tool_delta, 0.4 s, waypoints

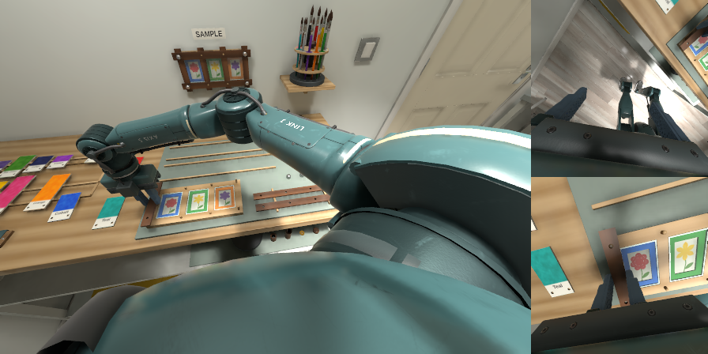R -339 434 300, 1 100 0, 99 -1 17, 23. L -387 219 -9, 0 100 0, 76 0 64, 110. Base. Head -40 48. Camera 1348, 0 74 67, 100 0 0

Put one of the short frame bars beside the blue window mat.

R500500513500500500495 L500500500 B500500500 E501500
